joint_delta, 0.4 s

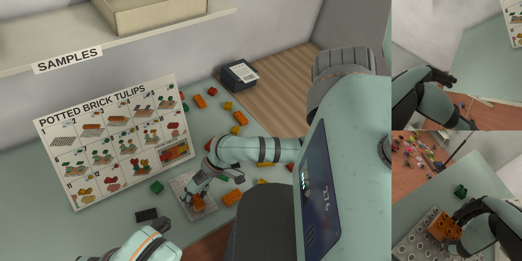R joints -23 15 -10 117 50 -69 -16, 264 -205 799, 0 -1 -100, 79 62 -1, 26, tips 13 20 104, 20 58 105, 5 58 105. L joints 40 37 -39 135 82 -142 120, 386 123 1060, 0 0 -100, -100 0 0, 81, tips 13 10 103, 18 -89 104, 3 -90 105. Torso joints 357. Base. Camera 226 253 1630, 7 -66 -75, -99 -16 4

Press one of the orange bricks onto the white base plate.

R509495501471500528487485t503526490i498487496m499486495
